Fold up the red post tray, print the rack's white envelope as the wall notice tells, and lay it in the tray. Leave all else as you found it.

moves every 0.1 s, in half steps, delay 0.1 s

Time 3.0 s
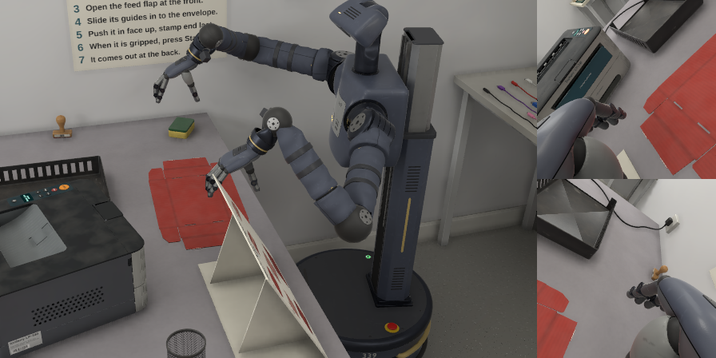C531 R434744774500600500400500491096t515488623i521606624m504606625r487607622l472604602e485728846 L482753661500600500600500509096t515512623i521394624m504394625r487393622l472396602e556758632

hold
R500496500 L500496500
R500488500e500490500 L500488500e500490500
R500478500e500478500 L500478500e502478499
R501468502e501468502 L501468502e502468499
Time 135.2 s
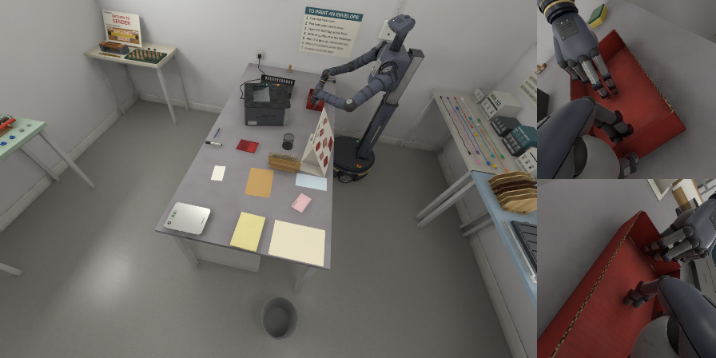C552 R624791732474596507476501403086t515495624i522593626m506598625r491541566l479539560e705742795 L615788688499600500478500402006t515461622i523440625m506440624r490459560l479460555e654726605

Ri503515497 Lt503484494i499512496m500509496
Ri504516496 L496506498t504483493i499513495m500510495r500500499
Ri504517496 L496510498504502497500t504482493i498514495m500511495l500499499
Ri504516496 L497516501511502497500t504481492r500499498
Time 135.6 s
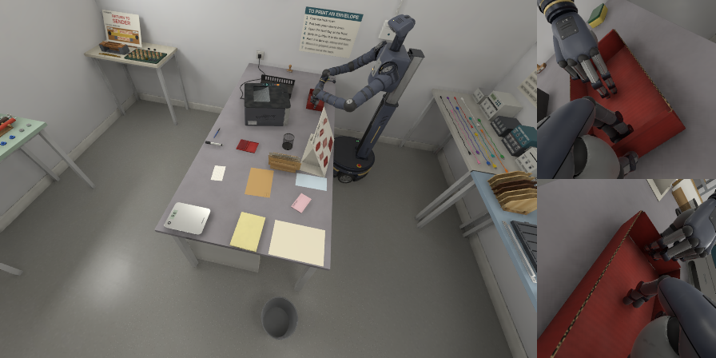C552 R624791733474596507476500403088t515495624i522597625m506598625r491541566l479539560e705742794 L615788688499600500478500402003t515459622i524442625m506441624r490459559l479460554e654726604

Ri505513497 L498522499514500496500m499510495l500499498
L496528498512500495500t503483493i498510496m499508496r500499498
Ri506507498 L498536499509500496500t503485494m499506497r500499498
Rt501502500i505499500m502503501 L498538499t502485494i499508497l500500499
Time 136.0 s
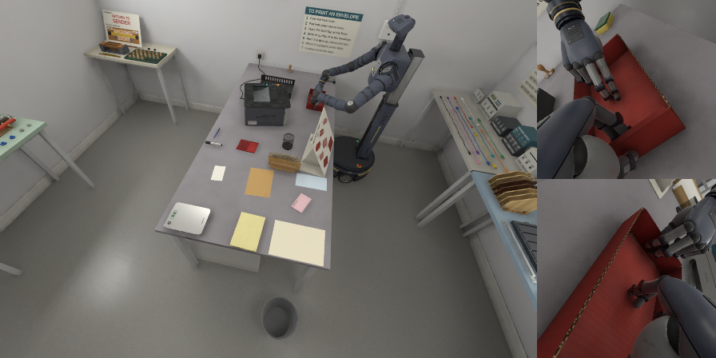C552 R624792732474596508475501403095t514493624i523610622m505596624r491541566l479539560e705742794 L615789687501600510478510403000t515459622i523444624m506444623r490457557l478459552e657729604

Ri502495502 L498540499t502485494
R503538504i501491503 L498542499497502496500t502486494m500505498
Rt501503501i500490504m501501502 L498542499t501486495i498507498
Rt501508502i500488504m501499502r500500499l500500498
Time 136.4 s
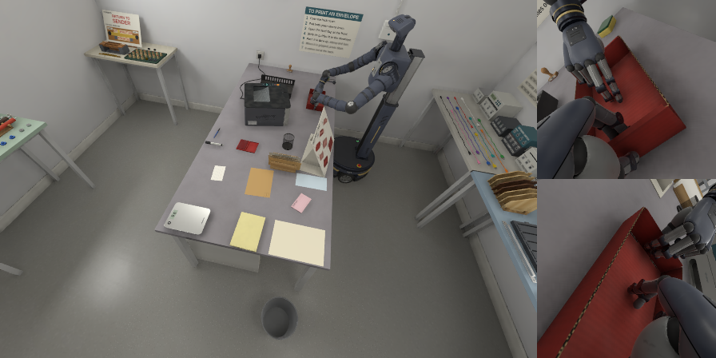C552 R624792732474596508475501403094t514494624i523611622m505596624r491541566l479539560e705743794 L615790688500599511477511403001t516461622i524445624m506444623r490456556l478459551e657729604

Rt501507502r500500497 Li499506498m499504499
R500538504t501508501i501488503m502499501l501500497
Rt501510501i501487504m502498501r499500497 L499540497
Rt501507501i501488504m502499501r499500497l501501498
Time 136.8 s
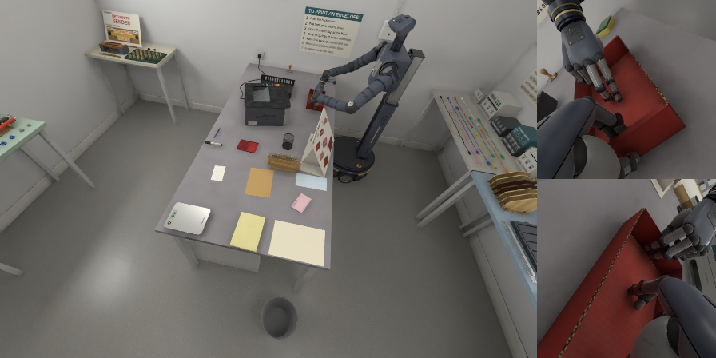C552 R624792732474596509475502403089t514498625i522609623m504594625r491541563l479539557e705743794 L615790688499599511477511403001t516461623i523445624m506445623r490456555l478459551e657729604

Rt502504501i501489504m502501501r500500497l500500498 L499540497
Rt502502500i501490503l500500498 L499540497
Rt502500500m502502501r500501499l500501498
Rt502504500i501489503m502500501l500501499
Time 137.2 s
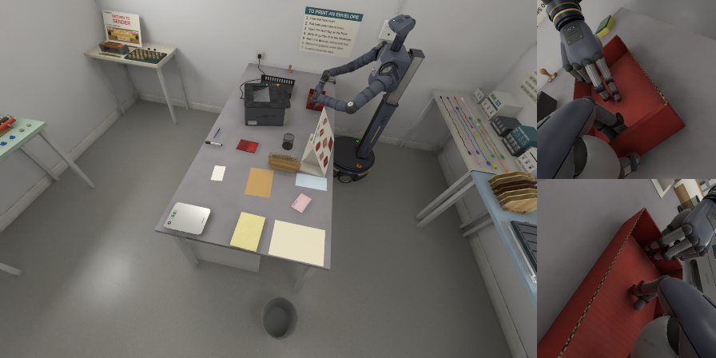C552 R624792732474596509475502403088t513499625i522609623m504594625r490540560l479540554e705743794 L615790688499599511477511403001t516462623i523445624m506445623r490456555l478459551e657729604

Rt502502501m502501501
Rt502501500i501490503m502502501
Rt502500500m502503501r500500501l500500501
Rt502499500r500500502l500499502
R499538506i502491503 L499538497t501489496i499504498m500502499
R500536504t502498500r500500502l501499502 L497520496t500496499i500501500m500501500
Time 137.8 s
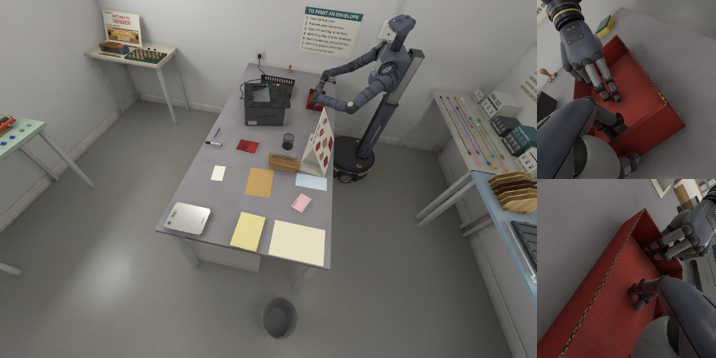C552 R624792732474596509475502403089t514498625i522609623m504594625r490541561l478540555e705743794 L615791688499599511477511403002t516462623i523445624m506445623r490456555l478459551e657729604

R500532500511502492500m502504501r500499502l501500502 L498502495494498494500t500501500i500499500m500499500
R500526500 L499496497491498495500t500502500i500498500m500498500
R502520501t501499500r500500502l500500501 L498494499492500498500t500504500i500498500m500497500r500500499
R502512501 L497490501493500501500t500505500i500497499m500497499
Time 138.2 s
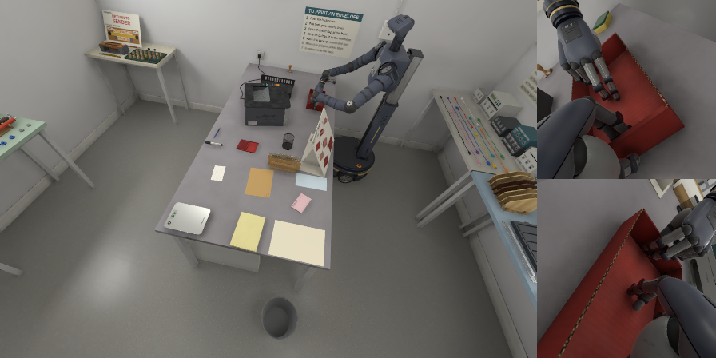C552 R624792731475596509474502403089t515497625i523608623m505593625r490540563l479540557e705743794 L615790687501600506477506403007t515464623i524442625m506441624r490457556l478459551e656728604

R502500501t500498499i501489502m502505500r500500502l500500502 L497488501493500501500t500513501i501486500m500487501r500502503l500500503
R501486503t500499500i501488503m502505500r500500502 L499484502493500501500t500512501i501484500r500502506l500501503
R501480503t500499500i501489502 L501484503t500509501i500489500r500501504l501502506
R500486500i500497501m500501500 L502490501497500501500i499497501r500500502l501501503
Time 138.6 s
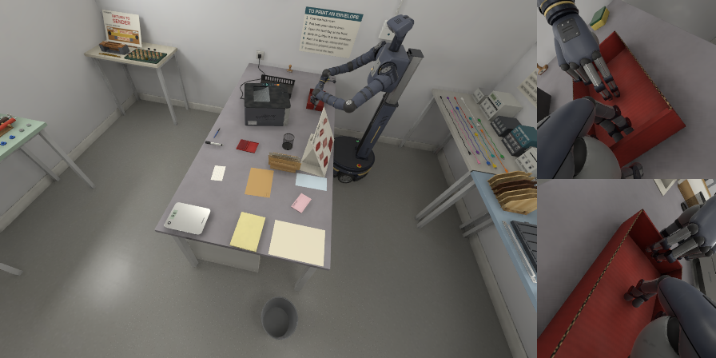C552 R624789732477596513474506404088t515495625i524596626m507599625r490541566l479540559e703742794 L614786687500600501477501403034t515477624i525426625m506429625r490459560l478460555e654726604

Ri500502500m499500500 Li499501501m501499501r500500502l500499503
L500502500t500501500l500500502
R500500500 L500500500m500499500r500500502
R500494500497500501500 L502498501r500500502
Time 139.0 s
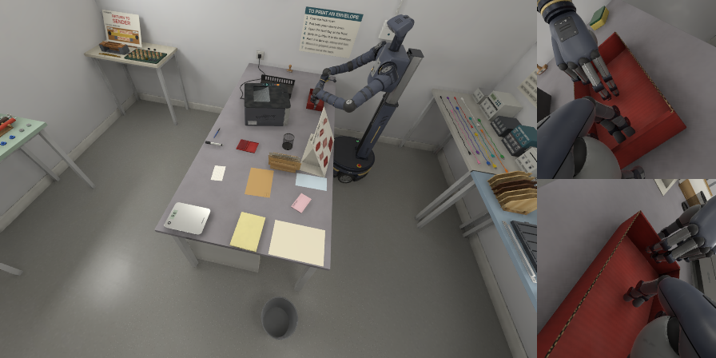C552 R624788731477596513474507404089t515495625i524598626m506599625r490541566l479540559e703741794 L614786687500600500477500403035t515478624i524427626m507428626r490459562l478460558e654725604

R501486498 L501496503r500500502l501500501
R501470498497500501500 L501480503r500500502
R498452499 L500460500l501500501
R500442500 L498448499r500501501
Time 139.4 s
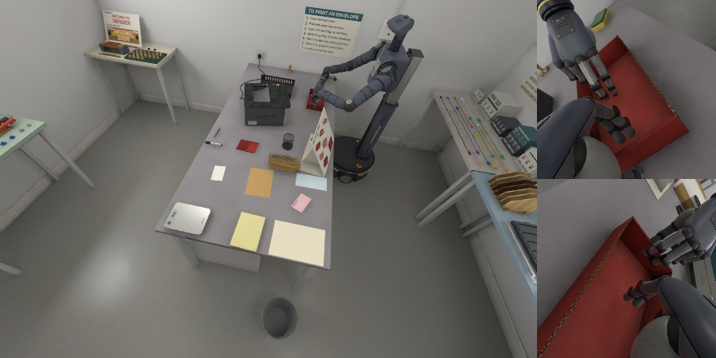C552 R624783731476596512474505404089t515495625i524598626m506599625r490541566l479540559e703740795 L615782688500600500477500403036t515478624i524427626m506427625r490459565l479460559e654725603

R500440500 L500444500r500501501
R500458500 L502460501
hold
R500500500 L500500500
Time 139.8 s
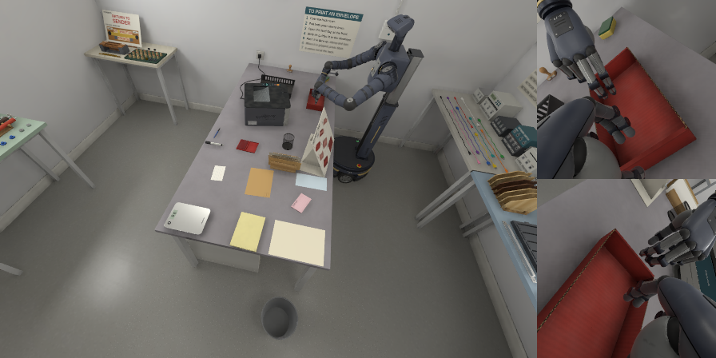C552 R624773731476596512474505404089t515495625i524598626m506599625r490541566l479540559e700737797 L615772688500600500477500403036t515478624i524427626m506427625r490460566l479460559e652721601

hold
hold
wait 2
L504498497
hold
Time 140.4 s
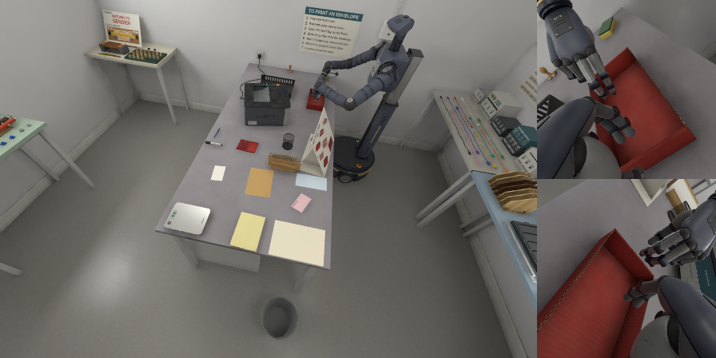C552 R624773731477597512474505404089t515495625i524598626m506599625r490541566l479540559e700737797 L615772687500600500477500403036t515478624i524427626m506427625r490460566l479460559e653721601

hold
hold
L499472493507498499500
L500440484517496498500
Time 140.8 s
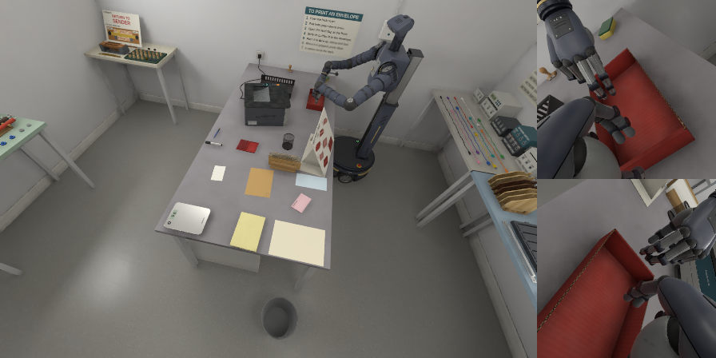C552 R624773731477597512474505404089t515495625i524598626m506599625r490541566l479540559e700737797 L615770687500600502478502402036t515478624i524427626m506427625r490460566l479460560e653720599

L498410474526494498500
L496392469531492496500e523472444
L496384466537490495500
L495382463539488496500
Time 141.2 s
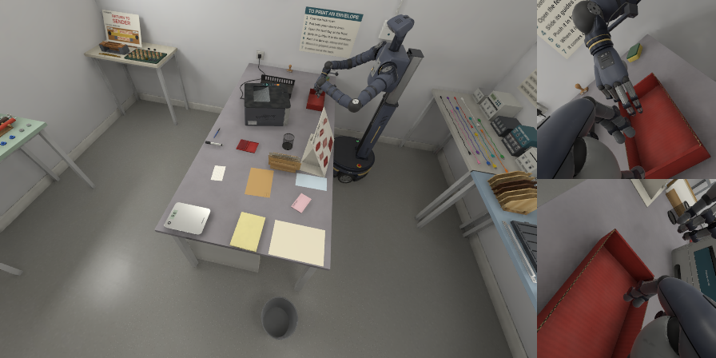C552 R624773731477597512474505404089t515495625i524598626m506599625r490541566l479540559e700737797 L614750682501598522483522404036t515478624i524427626m506427625r490460566l479460560e657716591

L497386460541488495500
L496388457547488493500
L495388454549488493500e544490456
L495390454550486495500
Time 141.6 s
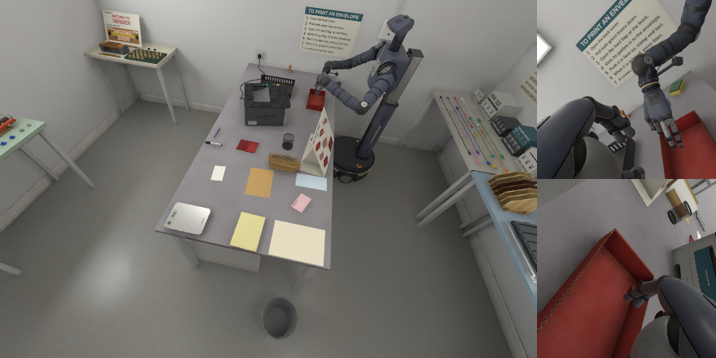C552 R624773731477597511474505404089t515495625i524598626m506599625r490541566l479540559e700737797 L614721673500583556494556418036t515478624i524427626m506427625r490460566l479460560e668712577

L495402459546488495500
L496416466541490495500
L495434475531492496500e523524494
L499454481522494496500e513530505
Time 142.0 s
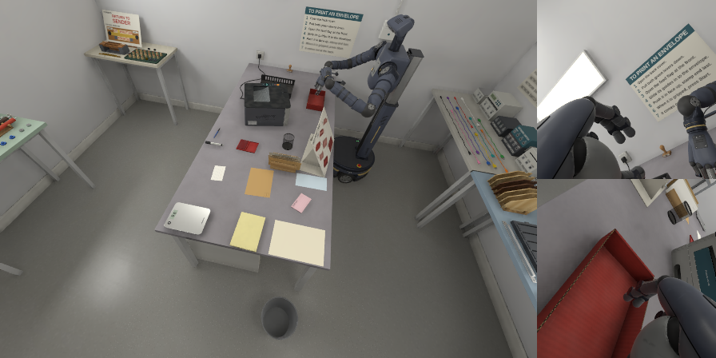C552 R624773731477597512474505404089t515495625i524598626m506599625r490541566l479540559e700737797 L613701666496562578502578438036t515478624i524427626m506427625r490460566l479460560e675714573

L499476490513498498500
hold
hold
hold
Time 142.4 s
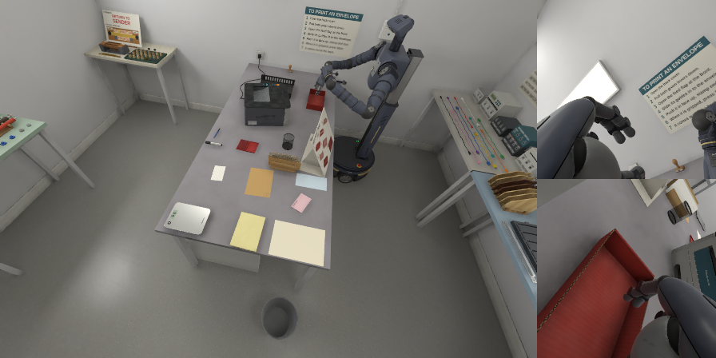C552 R624773731477597512474505404089t515495625i524598626m506599625r490541566l479540559e700737797 L612698665496558581503582442036t515478624i524427626m506427625r490460566l479460560e676716574

Ri500501500
Rt500498500i499503500m500501500r500500503l500499501
Rt500496499i498505499m499503500r499501525l502497513
Rt500494499i497505499m498506500r496526550l499509538
Rt500495499i498504499m498506500r496560548l493541546
Rr498559526l491562527
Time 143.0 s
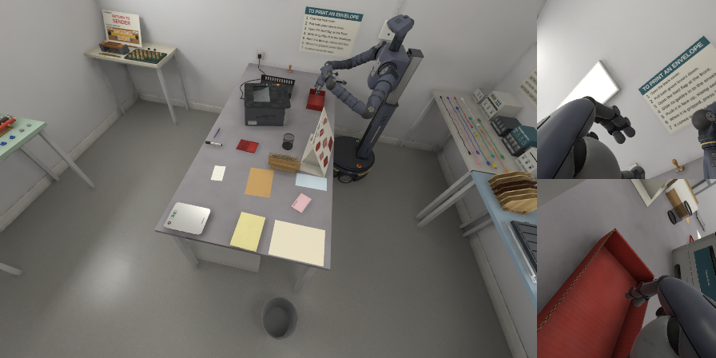C552 R624773731477597512474505404096t515491624i522604625m505602625r489543596l480537578e700737797 L612698665496558581503582442036t515478624i524427626m506427625r490460566l479460560e676716574

Rr501533505l495549505
Rr501513498l499524494
Rr500507499l501509495
Rl500506497
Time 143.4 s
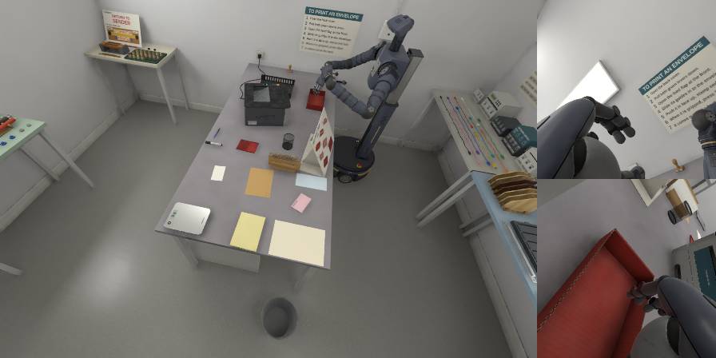C552 R624773731477597512474505404096t515488623i521606624m504606625r487603622l472598605e700737797 L612698665496558581503582442036t515478624i524427626m506427625r490460566l479460560e676716574

hold
R502490501500502500500t500511501i500490501m500494500r500493500l500492504 L503500504499496497500
R503466504496510500500t500516501i500485501m500488500r500488500l500491505 L504504509496490495500e512504495
R502438505493518501500t500514501i500487501m500488500r500489500l500491504 L508510515490482493500e517498489
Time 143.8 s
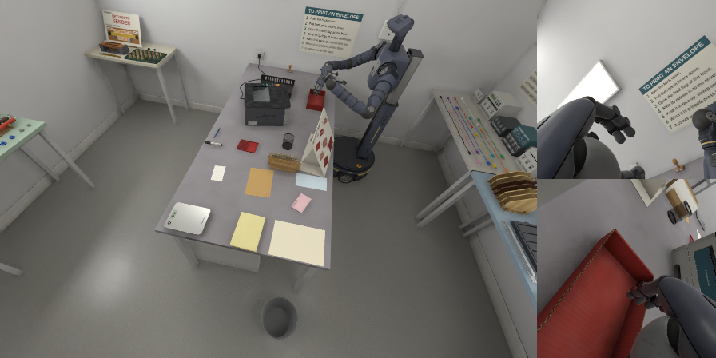C552 R624772731477597512473505404096t515491624i521602625m504605625r487604622l472601604e700737797 L612698665495558581505581442036t515478624i524427626m506427625r490460566l479460560e676716573

R505414507490524501500t500512500i500489500m500488500r500489500l500489502 L512514525484474487500
R507398508488528501500t500513500i500489500m500488500r500489500l500487501 L512516529482468483500
R507392508487532500500t500513500i500490500m500488500r500489500l500488500 L512518529482466483500
R505398507484532500500t500511500i500489500m500488500r500488500l500489500 L510520528483468486500
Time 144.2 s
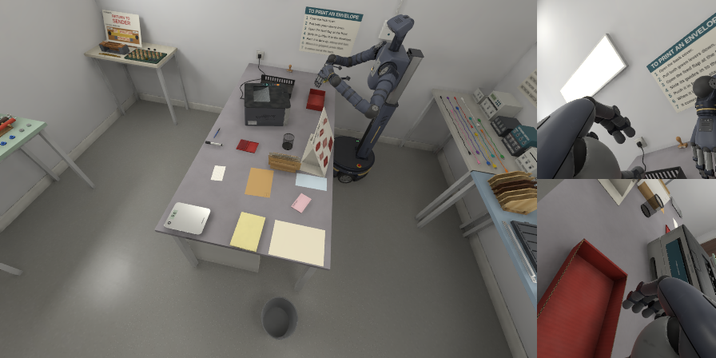C552 R625754733478597509457498410061t515510625i521584626m504588625r487588622l472583609e700733800 L614702670487567573523574436036t515478624i524427626m506427625r490460566l479460560e680710569

R507416508486532501500t500509500i500488500m500488500r500488500l500488500 L509524525484472487500
R506432510487534500500t500509500i500487500m500488500r500488500l500489500 L510526524486474488500
R506448510485536499500t500509500i500494500m500488500r500487500l500495500 L510528524486474488500
R507466508484536500500t500505500i500493500m500494500r500494500l500497500 L508530523486474488500
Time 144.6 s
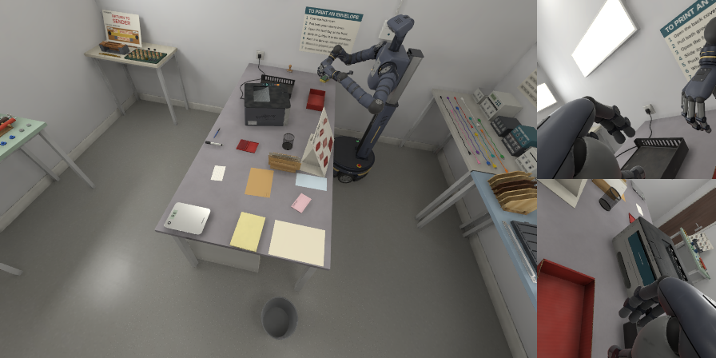C552 R626733734479598502433487427030t515524625i521568626m504570626r487571622l472567609e698730802 L616708676480578559547561436036t515478624i524427626m506427625r490460566l479460560e678699566

R509478509484536500500t500504500m500495500r500494500 L507532524485472485500
R508486511484540500500t500504499i500496499m500498499 L508536527483470484500
R508496511481544501500t500501500m500498500r500498500 L506540531481468485500
R509498512481546501500t500504499i500498499m500499499 L506542531481466485500
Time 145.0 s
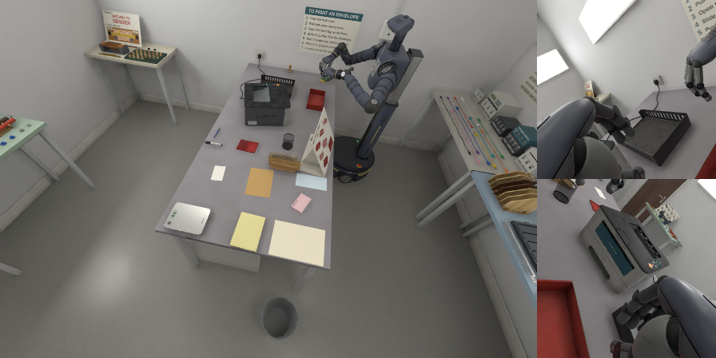C552 R628729736478598496415479452018t515530624i521562625m504564625r487563622l472565609e701733802 L618716681478587544566547441036t515478624i524427626m506427625r490460566l479460560e670706573

R509498512482544499500t501509497i500495499m500497499 L505540528483466486500
R508498511484540500500t500501500i500501500m500499500 L506536526484470487500
R507498508486534501500t500503499i500499500m500499500 L506530523486476488500
R506498506488526501500t499495502i500503501m500501501 L504524518488482489500
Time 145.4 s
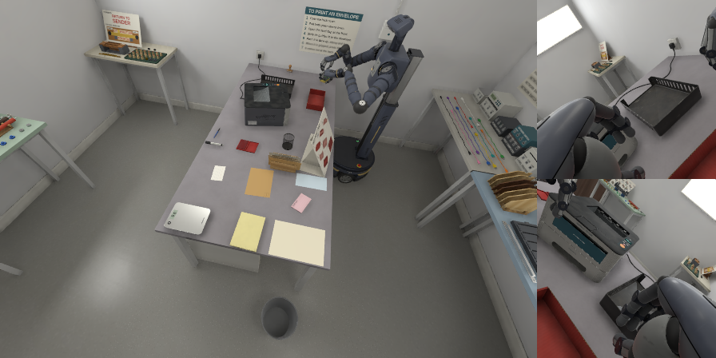C552 R630729739476596490405474485012t515535623i521560625m504562625r487563622l472565609e704738799 L619725686479594528583532454036t515478624i524427626m506427625r490460566l479460560e660715587

R504498505493518501500i500502501 L503518511490486493500
L502508505
R501500498t500499500 L502502501
hold
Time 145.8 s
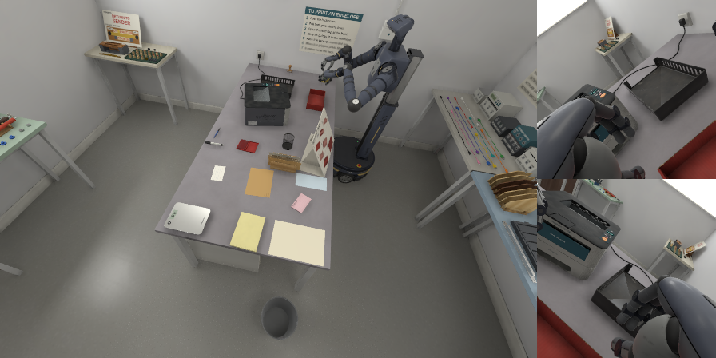C552 R631728740474596488404473497017t515531625i521562626m504563625r487563622l472565609e704739797 L620728688481596522588526460036t515478624i524427626m506427625r490460566l479460560e656716591

hold
B500500501
B500500504
B500500509
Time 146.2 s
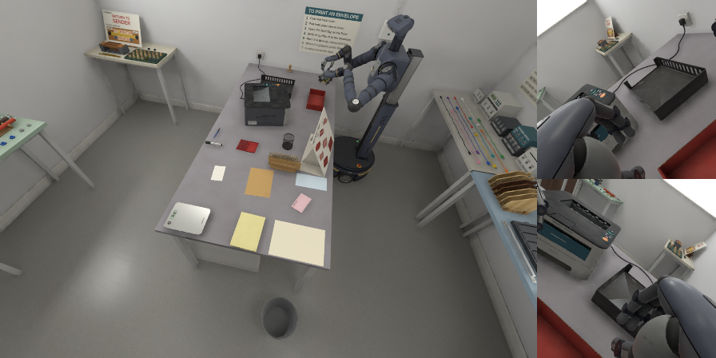C552 R630728739474596488404473497017t515531624i521562626m504563625r487563622l472565609e704739797 L620728688481596522588526460036t515478624i524427626m506427625r490460566l479460560e657716591

B500500515
B500500521
B500500527
B500500532
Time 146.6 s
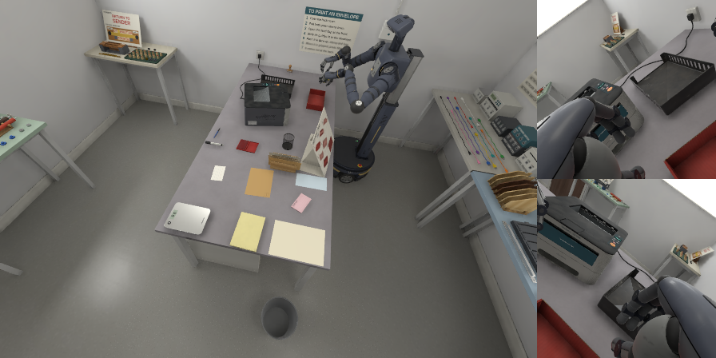C552 R628728732475596486404473490017t515531624i521562626m504563625r487563622l472565609e697739794 L620728680480596520590526465036t515478624i524427626m506427625r490460566l479460560e663716586

R499500497 B500500537
B500500542
L501500498 B500500546
B500500551
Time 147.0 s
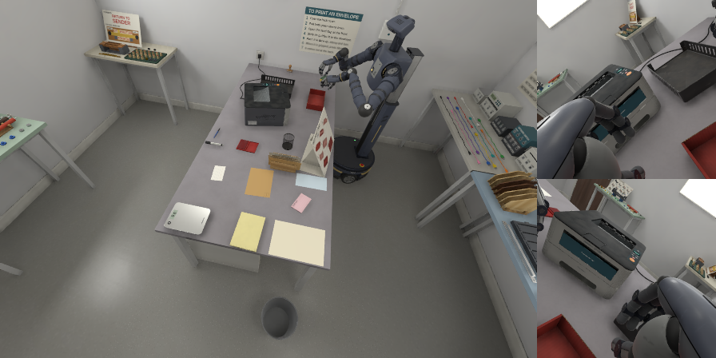C552 R623728716477596483406473478017t515531624i521562626m504563625r487563622l472565609e684739787 L622728664478596518594526477036t515478624i524427626m506427625r490460566l479460560e677716576

B500500556
B500500560
L501500498 B500500563
B500500567
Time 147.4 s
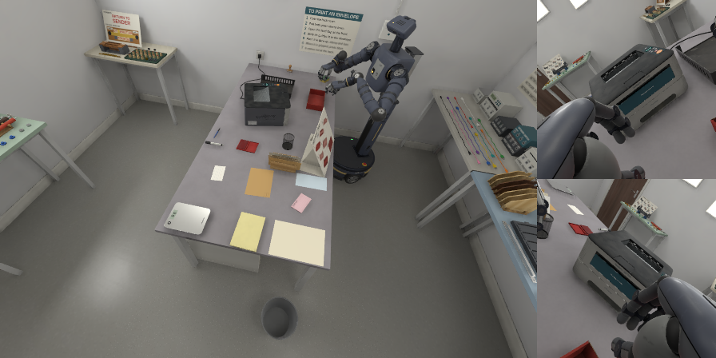C552 R620728694480596479412473462017t515531624i521562626m504563625r487563622l472565609e667739775 L629728642475596513596526494036t515478624i524427626m506427625r490460566l479460560e699716565

B500500571
B500500574
B500500576
R501498498 B500500578
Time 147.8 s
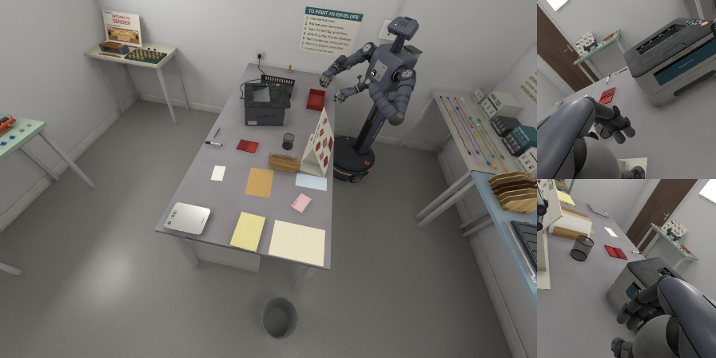C552 R621728669485596476421473445017t515531624i521562626m504563625r487563622l472565609e654739760 L640728620473596508596526513036t515478624i524427626m506427625r490460566l479460560e720716559

B500500580
B500500582
B500500584
B500500584
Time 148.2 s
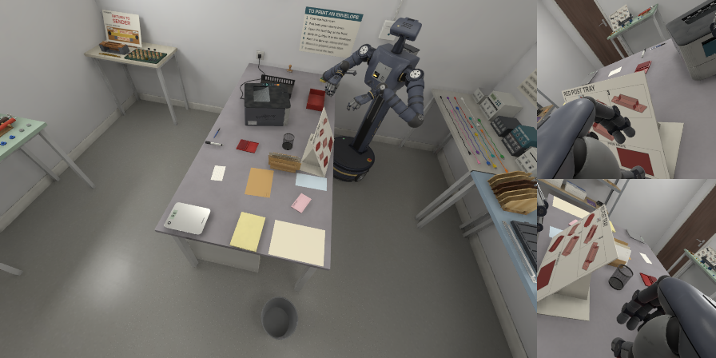C552 R632728635492596472439473425017t515531624i521562626m504563625r487563622l472565609e636739728 L664728594472596500588526539036t515478624i524427626m506427625r490460566l479460560e761716558

B500500584
B500500585
B500500585
B500500583
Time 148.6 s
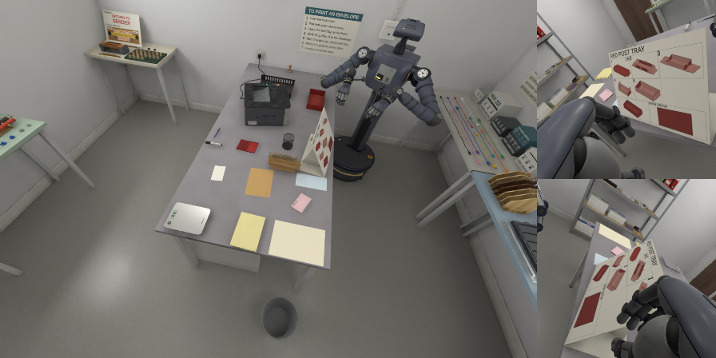C552 R650728608499596471461473412017t515531624i521562626m504563625r487563622l472565609e630739699 L691728576472596493575526561036t515478624i524427626m506427625r490460566l479460560e794716566

B500500582
B500500581
B500500579
B500500576
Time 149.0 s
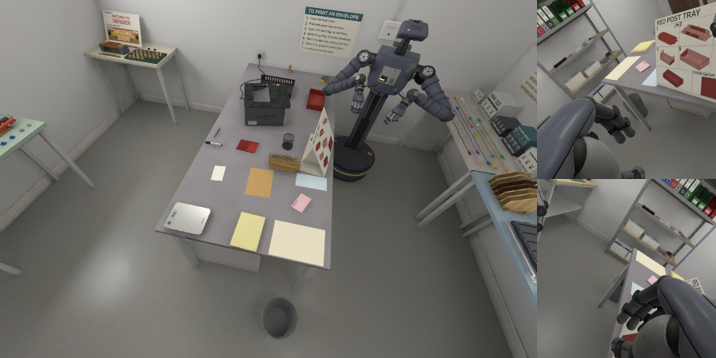C552 R673728587506596472484473405017t515531624i521562626m504563625r487563622l472565609e631739670 L721728566475596486558526577036t515478624i524427626m506427625r490460566l479460560e823716582

B500500574
R499500502 B500500571
B500500568
B500500564
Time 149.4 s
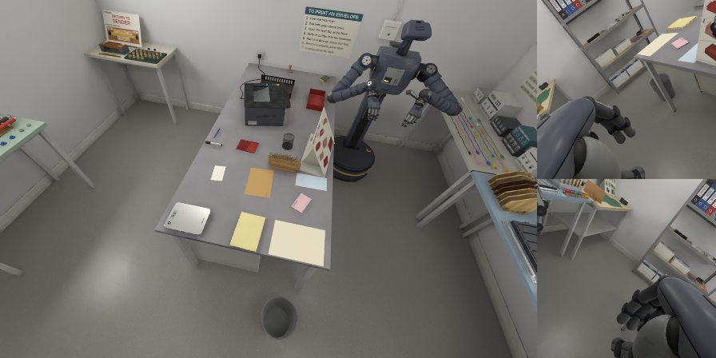C552 R697728573512596474505473404017t515531624i521562626m504563625r487563622l472565609e638739646 L748728564478596481539526588036t515478624i524427626m506427625r490460566l479460560e845716602

B500500560
B500500556
B500500551
B500500546
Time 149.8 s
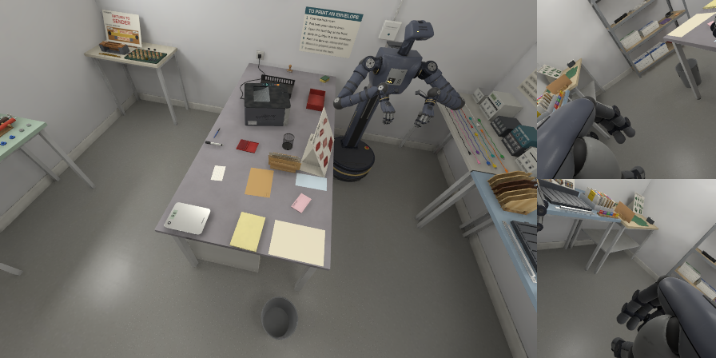C552 R718728567517596477522473406017t515531624i521562626m504563625r487563622l472565609e647739628 L770728566482596478523526594036t515478624i524427626m506427625r490460566l479460560e858716621

B500500542
R497500501 B500500537
L498498499 B500500532
B500500526
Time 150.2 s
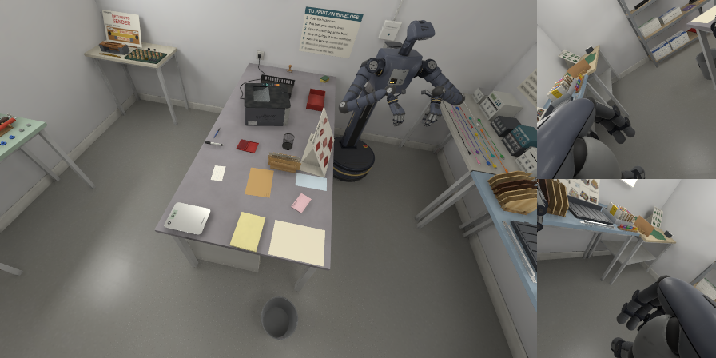C552 R731728565519596479531473409017t515531624i521562626m504563625r487563622l472565609e653739619 L783728570485596476513526596036t515478624i524427626m506427625r490460566l479460560e864716632

B500500521
B500500515
R498500499 L497500501 B500500510
hold
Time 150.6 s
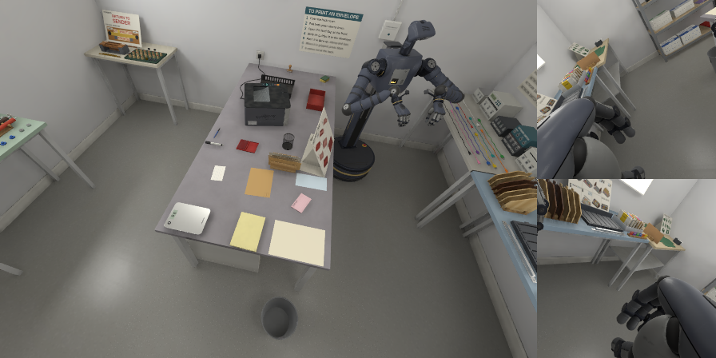C552 R738728564520596480537473411017t515531624i521562626m504563625r487563622l472565609e658739612 L790728572486596475507526596036t515478624i524427626m506427625r490460566l479460560e868716640

hold
hold
L506500492492498498500 B500500500
L516500483483496498500
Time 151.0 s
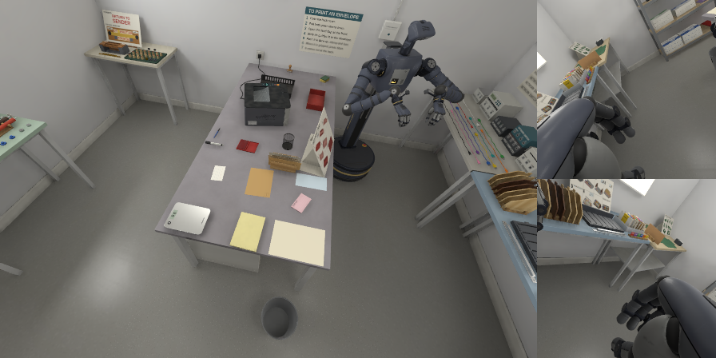C552 R738728564520596480537473411017t515531624i521562626m504563625r487563622l472565609e658739612 L790728571487595473507528596036t515478624i524427626m506427625r490460566l479460560e868716641

L523502474477496497500
L529502468472496497500
L528502469471494496500
L523502474473494495500
